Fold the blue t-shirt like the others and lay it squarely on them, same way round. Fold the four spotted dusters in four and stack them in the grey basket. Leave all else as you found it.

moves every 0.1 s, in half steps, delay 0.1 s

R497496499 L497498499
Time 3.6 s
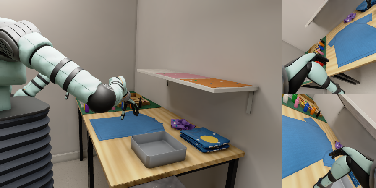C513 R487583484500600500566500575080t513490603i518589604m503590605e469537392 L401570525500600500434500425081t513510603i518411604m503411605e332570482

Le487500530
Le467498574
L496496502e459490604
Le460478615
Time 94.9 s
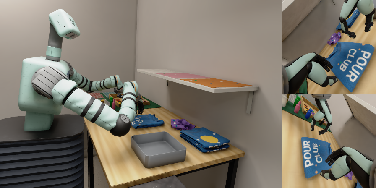C513 R499591520504600505551494586024t512521605i518558605m503558605e480573428 L486591555507600501401507484024t512479604i518443605m503442605e404567598

R474498555502492499500 L467498552500492500500 B501484483
R473496556502494499500 L465496553502492499500 B501484483
R472496554502494499500 L465496553503494501500 B501483483
R474496554500494500500 L466498551501494502500 B501483483
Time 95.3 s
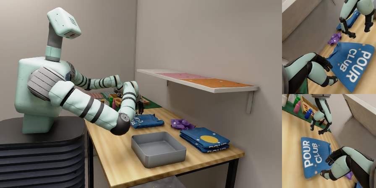C513 R499591520504600506551493586024t512521605i518558605m503558605e479572427 L486591556507600501401507484024t512479604i518443605m503442605e401562596

R475496553501492502500 L468496550500492500500 B501484483
R474496554503492501500 L466496551500492500500 B502485483
R474496554502494499500 L466498551500494500500 B502485484
R476498550500494500500 L469498549500494500500 B501485484
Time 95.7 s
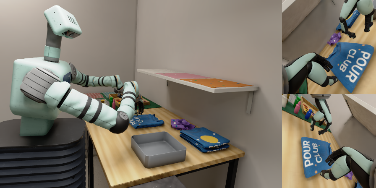C513 R499591520503600506551493586024t512521605i518558605m503558605e477569426 L486591555507600500401507484024t512479604i518443605m503442605e398555592

R477496547500494500500 L471496544502494499500 B501486485
R478494543502494499500 L472496539502494499500 B501487486
R479496542 L472496541501494502500 B501487487
R480498539502496499500 L475496537501494502500 B501488488
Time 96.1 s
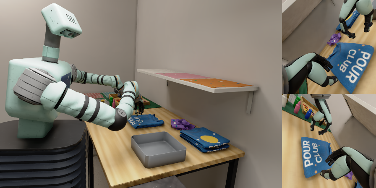C513 R499591520503600506552493585024t512521605i518558605m503558605e475566426 L486591555507600501401507484024t512479604i518443605m503442605e395548588

R482496534502494499500 L477496532 B501489489
R484496529 L481498531500496500500e470494501 B501491490
R485496526500498500500 L481496526 B500492491
R488496523500496500500 L484498523500496500500 B500493492
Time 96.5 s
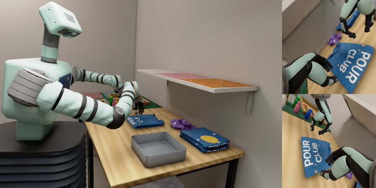C513 R499591519503600506552493585024t512521605i518558605m503558605e473564425 L487591555507600501401507485024t512479604i518443605m503442605e393545584

R489496518 L486496517 B501494494
R492496512 L490496511502498499500 B501495495
R495496509 L493498508
L495496504 B500498498
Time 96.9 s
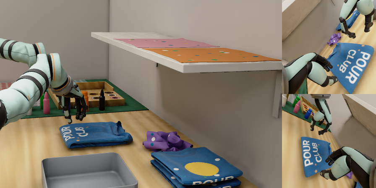C513 R453585538504600506556493582024t512521605i518558605m503558605e421557445 L442585574507600501401507490024t512479604i518443605m503442605e350538606

R495496503
L497496499
hold
R498498496500498500500
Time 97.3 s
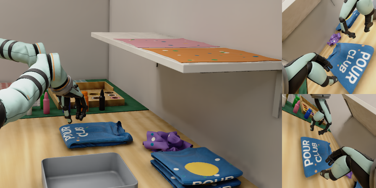C513 R452585538504600506556493582024t512521605i518558605m503558605e420557445 L442585574507600501401507490024t512479604i518443605m503442605e350538606

hold
hold
R497498499 L496498497500498500500t500501500i500499500m500499500
R494500501502500499500t500494500i500506500m500506500e504492500 L495498496501494497500t500506500i500493500m500494500
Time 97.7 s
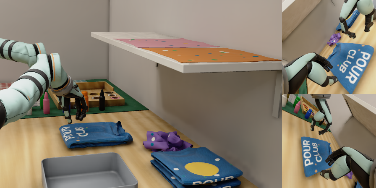C513 R452586538504600506556493583024t512521605i518558605m503558605e420557445 L442586574507600501401507490025t512479604i518442605m503442605e350538606

R490502503504500498500t500488500i500512500m500512500e507492496 L494502492503490496500t500512500i500488500m500488500
R490506503505498497500i500511500m500511500e504496495 L490506489503486496500i500489500
R489510506504498495500t500492500e503500496 L489510488502480495500
R488514506506498495500e501502497 L490514485501478493500
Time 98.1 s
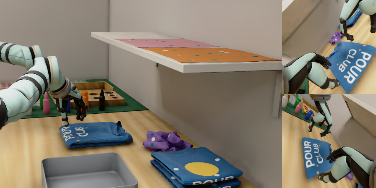C513 R451588539506599509555490583047t512510605i518569605m503569606e422556444 L441588572510599503403510479047t512490604i518431605m503431605e350543605

R488518506507498496500e498504496 L491518487503478492500m500499500
R489518506507498496500e500502496 L492520488503478492500
R491522505507498496500e503500496 L493522490503478492500
R492524502505498497500e506498495 L494524492503478494500
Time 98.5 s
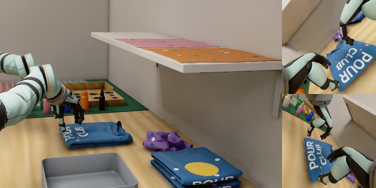C513 R449593541509599514553484583049t512508605i518570605m503570606e422557442 L439593570515599507409517463049t512491604i518430605m503430605e350553602

R494524501505498497500e506494495 L495524494503478494500
R496526500507498496500e506494495 L495526494502480495500
R496530497e504492498 L495530496501488497500
R496534497e502492504 L496534497
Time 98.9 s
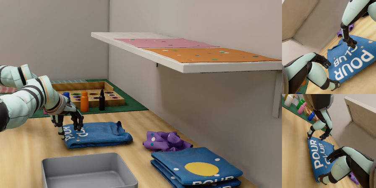C513 R448600542511598518552479583049t512508605i518570605m503570606e423556441 L439600569518598510415520451049t512491604i518430605m503430605e350563598

R497532499e502490508 L499532498
R499528498e500488509 L499528498
R499518498e500488509 L500518500
R498508496e501490506 L497508499
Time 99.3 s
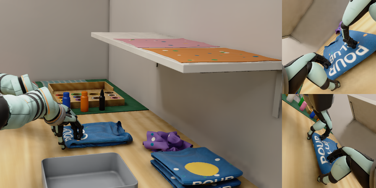C513 R448606542511598518552479583049t512508605i518570605m503570606e424553442 L439606570518598510415520451049t512491604i518430605m503430605e350566596

R498502496 L496502497
R499502498 L499502498t500501500
L500502500t500502500
Lt501503500
Rt501503500i500497500m500497500 Lt501498500i500503500m500503500
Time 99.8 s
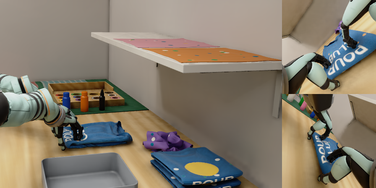C513 R448606542510598518552480583048t512509605i518570605m503570606e424552442 L439606569517598510415520451048t512490604i518430605m503430605e350566596

R500502500t501505500i500495500m500495500 L500502500t500495500i500505500m500505500
R501502502i500495500m500495500e502492508 L503502501i500505500m500505500
R502504504i500495500m500494500e501486511 L506502503i500505500m500505500
R505504504t500505500i500495500m500494500e498490510 Lt501495500i500505500m500505500
R505504504i500495500m500494500e497496508 L504504503i500505500m500505500
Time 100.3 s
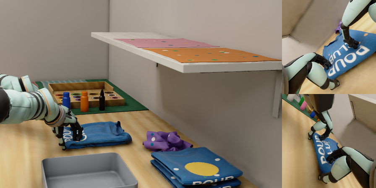C513 R449606542510598517552480583039t512511605i518564605m503564606e424550444 L440606570517598510415520451038t512487604i518436605m503436605e350566596

R505504504t500505500i500495500m500494500 L504504503t500496500i500505500m500505500
R503504505t500505500i500495500m500494500 L506504503t500496500i500505500m500505500
R503504505t500505500i500495500m500494500 L506504503i500505500m500505500
R502504504t500505500i500494500m500493499 L504504503t500496500i500505500m500505500
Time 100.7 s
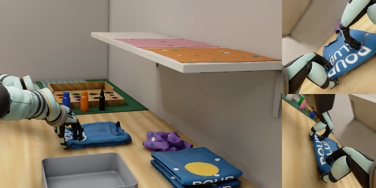C513 R449607543510598517552480583032t512514605i518559605m503559606e424549446 L441607570517598510415520451032t512485604i518441605m503441605e351566596

R502504504t500506500i500494500m500493499 L504504503t501495500i500505500m500505500
R502504504t500506500i500494500m500493500 L505504504i500506500m500505500
R504504503t500506500i500493500m500494500 L505504504t500495500i500506500m500505500
R504504503t500506499i500493499m500494499 L504504503t500495500i500506500m500505500
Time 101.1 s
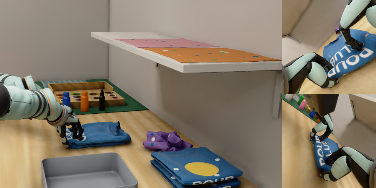C513 R450607544511598518552479583022t513519605i518553606m503553606e423549447 L442607571517598510415520451024t513483604i518446606m503446605e352566597

R502506504t500506499i500492499m500499499 L504506503t500495500i500507499m500505500
R501506502t500506499i500492499 L504506503t500494500i500508499m500505500
R503506501t500505500i500498499 L504506503i500507499m500505500
Rt499504500 Lt500493500i500507500m500506500
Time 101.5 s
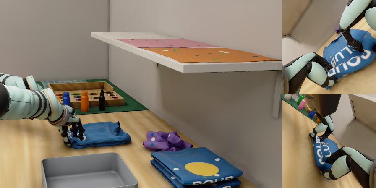C513 R450607545511598518552479583013t513524604i518548606m503551605e422549448 L443607572518598510415521451018t513481605i518452606m503451605e352566596

R500506500t499504500 L500506500500500500500t500497500i500507499m500506500
Rt499505500 Li500508498m500500499
Rt499506500i500499500 Lt500494499i499504499m500502499
Rt499506500i500500501 L498508501t501481495i498510495m500506497
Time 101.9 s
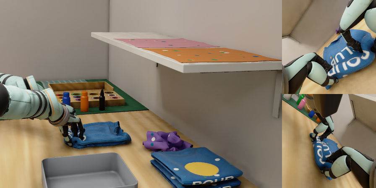C513 R451607546511598518552479583010t513527605i518549605m503550605e422549448 L443606572518598511415521451014t513481605i519456606m503453605e352566596

Rt499507500 Lt503470489i497518491m501510496
Rt500508499i500500499 Lt504464484i498523487m501512494
Rt500509499i500500499 Li498522488
Rt500512496i500492497m500498499
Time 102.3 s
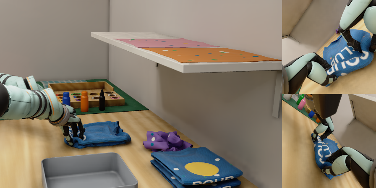C513 R451607546511598518552479583007t513531606i518550606m503551605e422549448 L443607572518598511415521451005t513474604i518458605m504456604e352566596

Rt502523490i499483495m501493498 Li497523488m500511495
Rt503532482i498476490m501489496 Lt504468485
Rt504533480i498475488m501489495 Lt504467484i497523487m502512495
Rt504534481m500489495 Lt504465483i497523486m503511495
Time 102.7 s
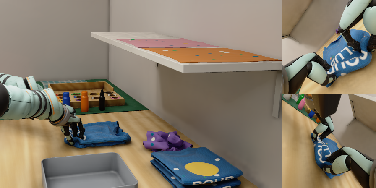C513 R451607546511598518552479583004t514533605i518548606m504550605e422549448 L443607572518598511415521451004t513475604i518459605m501458604e352566596

Lm503511495
R501504497 L498504501
R501498497 L500500500
R504490498 L500492500m501512494
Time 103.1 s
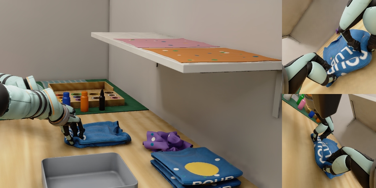C513 R451607546511598518552479583003t513533605i517548606m503550605e422549448 L443606572518598511415521451004t513475604i518459605m503458605e352566597

R506476499e508472503 L503476501500502500500
R506460499499502498500e512456505 L505460502
R507448496 L504450500500502500500
R507444496500502500500 L504444500500502500500
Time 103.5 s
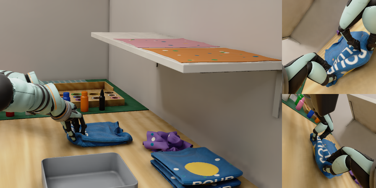C513 R452601546512598518553479582003t513533605i517548606m503550605e425542448 L444601572518598510415521452004t513475604i518459605m505458605e354562598

R507444496500504500500 L506442499502504499500
R507444496502504499500e507458501 L509444500502506499500e515466517
R508444498502504499500 L509444500501506497500e514466513
R506444499502504499500 L509444500501504497500e514468511
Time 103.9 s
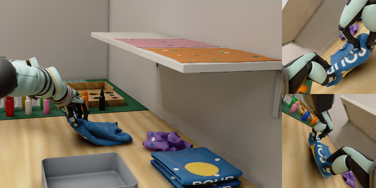C513 R455589546512598518554478581003t513533605i517548606m503550605e427533447 L446589573519598510413522455004t513475604i518459605m505458605e356555601

R507446496502504499500 L511444499501504497500
R506444495502504499500e504462498 L511444499501506497500
R506444495502504499500e504460498 L510444497502506499500
R505444493502506499500e503466496 L509444495502506499500
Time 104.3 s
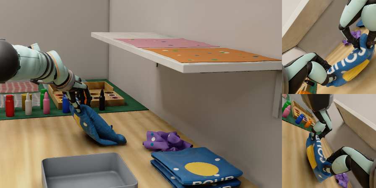C513 R457577546514597519557477579003t513533605i517548606m503550605e428525446 L449577573521597510412524458004t513475604i518459605m505458605e360548603

R503446492504506498500e503472494 L508444494501506497500
R504444491503504496500 L507444492500506496500
R503444489503504496500 L504444491502508495500
R503444489505504497500 L506442490502508495500
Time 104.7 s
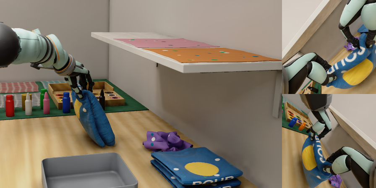C513 R458565544516597520559474576003t513533605i517548606m503550605e429518444 L451566572524597510411526463004t513475604i518459605m505458605e362541605

R503446489505504497500 L506444490502508495500
R502448487504506498500 L507446492503508496500
R501452488503506496500 L507452492503506496500
R500460491503504496500 L504460491503504496500
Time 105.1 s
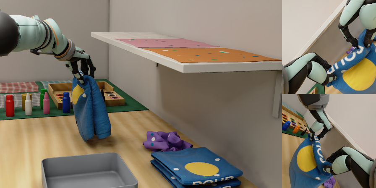C513 R459554543519596522562471573003t512533605i517548606m503550605e430512441 L453554570527596510410529468004t514475604i518459605m505458605e364535605

R499470494 L501472493501504497500
R497482495 L500482496
R498490496 L499490498
hold
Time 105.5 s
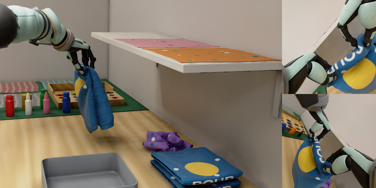C513 R460549542520595523562470572003t512533605i517548606m503550605e430510440 L454549569529595510409531471004t514475604i518459605m505458605e365533605

R498498496
hold
hold
hold
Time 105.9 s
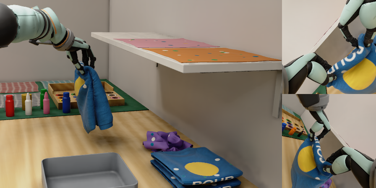C513 R460549542520595523562470572003t512533605i517548606m503550605e430510440 L454549569529595510409531471004t514475604i518459605m505458605e365533605

R497496495 L498496496
L497496495
hold
hold
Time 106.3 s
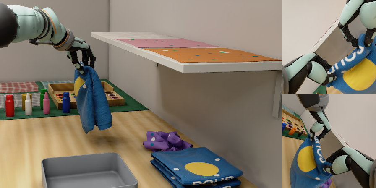C513 R460549541520595523562470572003t512533605i517548606m503550605e430510440 L454549569529595510409531471004t514475604i518459605m505458605e365533605

L497496499
hold
hold
hold
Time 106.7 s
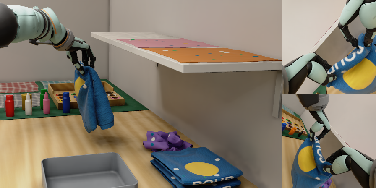C513 R460549541520595523562470572003t512533605i517548606m503550605e430510440 L454549569529595510409531471004t514475604i518459605m505458605e365533605

hold
hold
hold
hold
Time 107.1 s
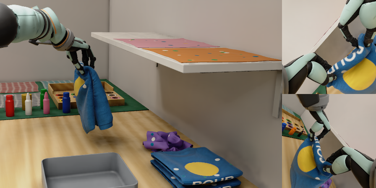C513 R460549541520595523562470572003t512533605i517548606m503550605e430510440 L454549569529595510409531471004t514475604i518459605m505458605e365533605

hold
hold
B499495498
B498484493
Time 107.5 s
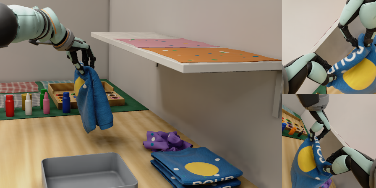C513 R460549541520595523562470572003t512533605i517548606m503550605e430510439 L454549569529595510409531471004t514475604i518459605m505458605e365533604

B497477490
B497480492
hold
hold
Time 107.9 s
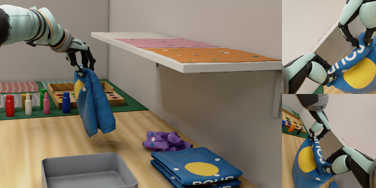C513 R460548528521595523564469570003t512533605i517548606m503550605e428510429 L455548556529595510409531473004t514475604i518459605m505458605e367533596

hold
hold
R499496494502502499500
hold
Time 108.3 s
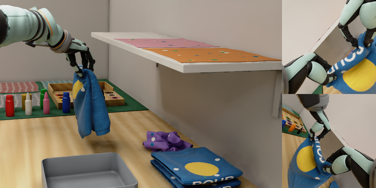C513 R460549532521595522564470570003t512533605i517548606m503550605e428510430 L455550559529595509409530472004t514475604i518459605m505458605e367533597

hold
hold
hold
hold
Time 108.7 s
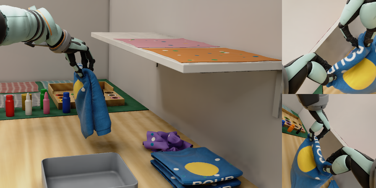C513 R460549530521595523564469570003t512533605i517548606m503550605e428510429 L455549558529595509409531473004t514475604i518459605m505458605e367533597

hold
hold
R496496493502502499500 L499494494501502497500
R496496493503504496500 L502496495501504497500
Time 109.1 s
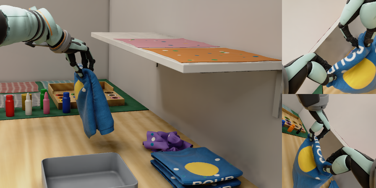C513 R460549530521595523564469570003t512533605i517548606m503550605e428510429 L455549558529595509409531473004t514475604i518459605m505458605e367533597

R495498491503506496500 L506498495502508495500
R494498489504508495500 L510496493502512490500
R493498486507512492500 L512496489501516488500
R492496484508512489500 L516496487502518486500t503466484
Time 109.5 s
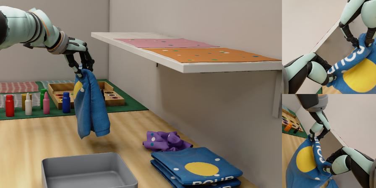C513 R460549529526594524567465565003t512533605i517548606m503550605e429511427 L458549557535593507409536480004t514474604i518459605m505458605e367538596

R492496484506512490500 L516498487501518484500
R493498486507514492500 L515498485502518486500
R493500486509514491500 L513498486502518486500
R491498487508514489500 L513498486502518486500
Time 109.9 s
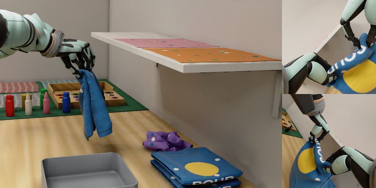C513 R459549526535590527570456556003t512533605i517548606m503550605e430513426 L462549554545589503411545493003t514474604i518458605m505458605e366547595

R491498487506514490500 L515498485502518486500
R490498489507512492500 L514498484502518486500
R490498489508510489500e499508507 L511498483501516484500
R490498489507510487500e498506505 L511498483498516483500
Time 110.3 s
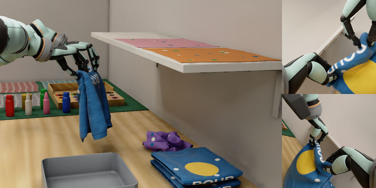C513 R458549524544585528572448546003t512534605i517548606m503550605e430515426 L466549551555584497416555505003t514474604i518458605m505458605e365553593

R491498491505508488500 L510498484496516484500
R491500491505508488500 L510500484496516484500
R488502490507508487500i499475488 L509500482496516484500
R488500490507508487500 L509500482496514484500
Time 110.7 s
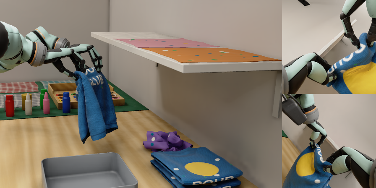C513 R456550522553580529569439539003t512534605i517548606m503550605e430517427 L469550547563576487425565513003t515474604i518458605m505458605e364559591

R490500489505508488500 L508500480496514484500
R491500491505508488500m501489495 L509500482495516482500
R489500492507508487500t506534481 L510502481495516482500
R490502494507506487500 L510502481496516484500
